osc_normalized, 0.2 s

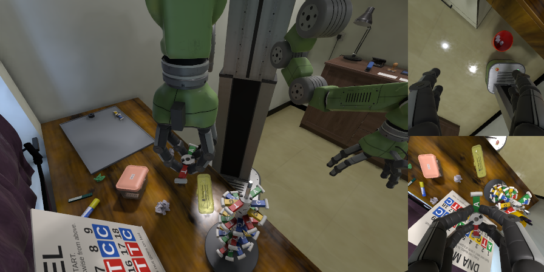R 616 -60 330, 2 -1 -100, -12 99 -1, 5, tips 19 -10 146, 18 12 146, -18 11 146, -18 -11 145. L 359 390 156, 0 0 -100, 0 -100 0, 126, tips 18 74 147, 18 -74 147, -18 -74 147, -18 74 147. Base. Camera 840 27 579, -76 -19 -63, -27 96 3

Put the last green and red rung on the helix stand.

[0.007, 0.283, 0.041, -0.003, -0.001, -0.099, 1.00, 0.000, 0.000, 0.000, 0.000, 0.000, 0.000, 0.000, 0.000, 0.000, 0.000, 0.000, 0.000, 0.000, 0.000, 0.000, 0.000, 0.000, 0.000, -1.00, 0.000, 0.000, 0.000, 0.000, 0.000, 0.000, 0.000, 0.000, 0.000, 0.000, 0.000, 0.000, 0.000, 0.000, 0.000]
